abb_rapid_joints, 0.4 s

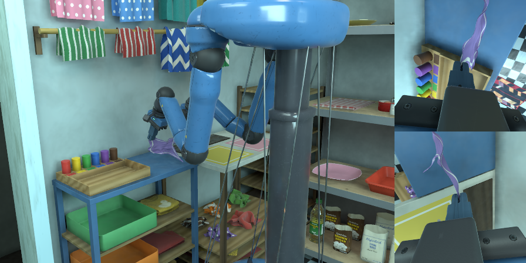R joints -18 9 121 -8 -105 -76, 525 -104 891, 46 0 -89, 89 -1 46, 2. L joints -19 10 121 -9 -105 -75, 525 97 890, 45 1 -89, -89 -1 -45, 2. Torso joints 598. Base. Camera -748 1151 1323, 66 -71 -24, -73 -68 -1
T_ROB_R: MoveAbsJ [-18.0,9.5,121.3,-8.3,-104.7,-75.6], vmax, fine, tool0;
T_ROB_R: g_MoveTo 1.7;
T_ROB_L: MoveAbsJ [-19.3,9.9,120.5,-9.5,-104.8,-74.8], vmax, fine, tool0;
T_ROB_L: g_MoveTo 1.8;
Set_torso [598.2];
Set_base [0.0,0.0,0.0];

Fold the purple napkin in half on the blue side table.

T_ROB_R: MoveAbsJ [-15.7,14.1,109.7,-4.6,-106.4,-75.8], vmax, fine, tool0;
T_ROB_R: g_MoveTo 0.1;
T_ROB_L: MoveAbsJ [-16.8,14.5,109.1,-5.7,-106.4,-75.2], vmax, fine, tool0;
T_ROB_L: g_MoveTo 1.2;
Set_base [0.0,-0.2,0.0];
